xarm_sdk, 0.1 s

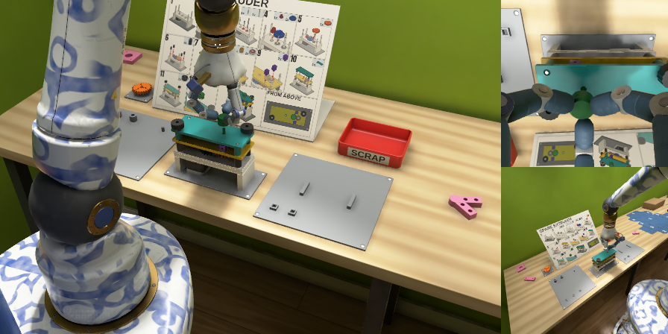R 452 -42 144, 1 1 -100, 60 80 1, 18, tips 0 -19 133, 13 7 132, -15 8 132. Base. Camera -343 -363 694, 75 25 -62, 31 -95 -1
arm.set_servo_cartesian([452.2, -42.2, 144.4, 179.3, 0.1, 142.8])
arm.set_gripper_position(106)
arm.move_thumb(0.0, -19.0, 132.9)
arm.move_index(12.9, 7.2, 132.3)
arm.move_middle(-14.8, 8.3, 132.3)
base.move(0.0, 0.0, 0.0)

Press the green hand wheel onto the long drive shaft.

arm.set_servo_cartesian([452.3, -42.4, 137.8, 179.6, 0.2, 142.7])
arm.set_gripper_position(19)
arm.move_thumb(0.0, -10.6, 127.7)
arm.move_index(2.9, 1.2, 124.8)
arm.move_middle(-3.7, 0.4, 123.3)
base.move(0.2, 0.0, 0.0)
